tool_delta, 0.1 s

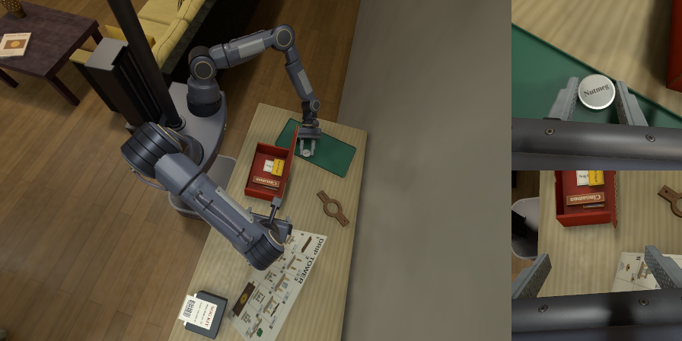R 65 725 171, 12 84 53, 97 0 -23, 110. L 285 1005 550, -1 62 -78, -100 0 2, 41. Base. Camera 1027, 3 91 41, 100 -4 0

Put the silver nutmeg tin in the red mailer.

R500500500500500500500 L511500480500500500498
